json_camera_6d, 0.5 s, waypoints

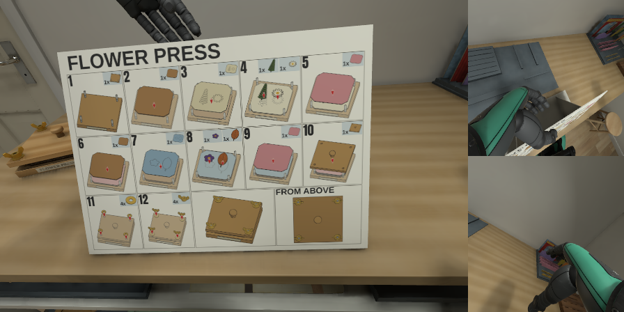R 405 -122 61, 18 46 87, 19 -88 42, 96, tips 15 -12 123, 21 106 124, 4 106 125, -13 107 122, -28 104 102. L -74 -190 295, 59 79 -17, -27 0 -96, 46, tips 15 -16 124, 21 -77 125, 4 -77 125, -13 -78 121, -27 -80 110. Base. Head 15 20. Camera 312, -8 -79 -61
{"right": {"position": [0.405, -0.122, 0.061], "rotation": [-0.964, -0.090, 0.249, 0.192, -0.885, 0.424], "gripper": 0.096, "thumb": [0.015, -0.012, 0.123], "index": [0.021, 0.106, 0.124], "middle": [0.004, 0.106, 0.125], "ring": [-0.013, 0.107, 0.122], "little": [-0.028, 0.104, 0.102]}, "left": {"position": [-0.074, -0.190, 0.295], "rotation": [0.756, -0.618, -0.214, -0.275, -0.002, -0.962], "gripper": 0.046, "thumb": [0.015, -0.016, 0.124], "index": [0.021, -0.077, 0.125], "middle": [0.004, -0.077, 0.125], "ring": [-0.013, -0.078, 0.121], "little": [-0.027, -0.080, 0.110]}, "base": [0.000, 0.000, 0.000], "head": [0.264, 0.348]}

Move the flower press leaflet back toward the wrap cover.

{"right": {"position": [0.405, -0.121, 0.060], "rotation": [-0.964, -0.091, 0.249, 0.193, -0.885, 0.424], "gripper": 0.096, "thumb": [0.015, -0.012, 0.123], "index": [0.021, 0.106, 0.124], "middle": [0.004, 0.106, 0.125], "ring": [-0.013, 0.107, 0.122], "little": [-0.028, 0.104, 0.102]}, "left": {"position": [-0.078, -0.232, 0.210], "rotation": [0.757, -0.617, -0.215, -0.274, -0.002, -0.962], "gripper": 0.060, "thumb": [0.015, -0.010, 0.124], "index": [0.021, -0.084, 0.125], "middle": [0.004, -0.084, 0.125], "ring": [-0.013, -0.085, 0.121], "little": [-0.027, -0.087, 0.109]}, "base": [0.000, 0.000, 0.000], "head": [0.265, 0.348]}
